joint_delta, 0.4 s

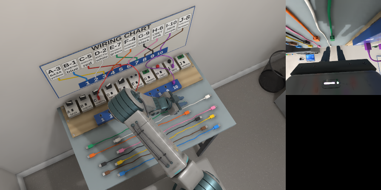R joints -22 66 -30 115 -74 29 -11, 482 -218 48, 2 -82 -57, 100 3 0, 22. Torso joints 590. Base. Camera 41 237 1358, 39 -20 -90, -44 -90 1

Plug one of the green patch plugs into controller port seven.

R509528513477513504504500 B500500500
